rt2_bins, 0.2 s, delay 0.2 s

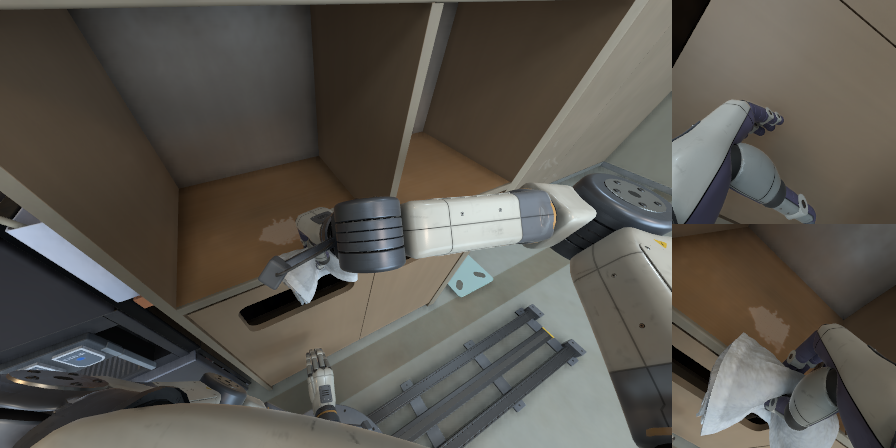R 378 109 959, 11 8 -99, 74 66 14, 13, tips 16 22 124, 21 50 126, 4 50 127, -13 48 122, -28 49 109. L 280 105 442, 41 43 -81, -85 -16 -51, 96, tips 15 12 123, 21 -106 124, 4 -106 125, -13 -107 122, -28 -104 102. Base. Head 11 46. Camera 129 16 1313, 68 14 -72, 20 -98 0

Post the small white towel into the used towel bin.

0 121 126 94 142 112 127 255 128 128 128 128 128 128 128 128 128 128 128 128 128 128 128 128 128 128 128 128 128 0 128 128 128 128 128 128 128 128 128 128 128 128 128 128 128 128 128 128 128 128
